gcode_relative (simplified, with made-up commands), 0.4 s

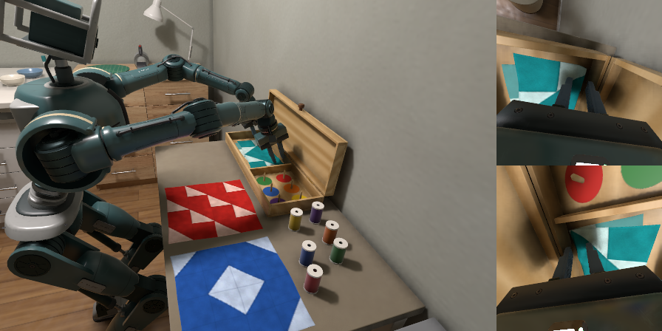R 661 7 838, 37 0 -93, -93 -2 -37, 26. L 657 195 841, 38 0 -93, 93 1 38, 26. Base. Camera 249 -860 1354, 28 82 -51, 95 -29 5

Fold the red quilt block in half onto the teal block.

T1 G91 G1 X-14.3 Y-0.5 Z25.3 A-0.2 B2.1 C0.0 S31.6
T2 G91 G1 X-14.2 Y-0.6 Z25.1 A-0.2 B2.3 C0.0 S31.8
